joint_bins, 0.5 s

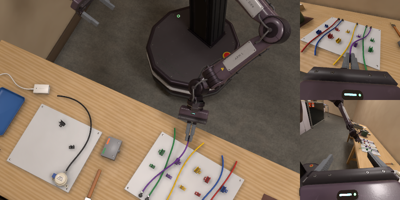R joints 73 58 -74 105 -42 46 -146, 459 -39 1075, -17 93 -32, 89 28 36, 110. L joints 73 82 -111 103 -1 -46 -69, 544 501 859, 72 42 -55, 51 -86 0, 5. Torso joints 716. Base. Camera 968 934 2743, -21 -32 -92, -71 70 -8

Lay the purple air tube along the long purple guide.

128 128 128 128 128 128 128 255 126 121 131 124 111 130 142 0 128 128 128 128
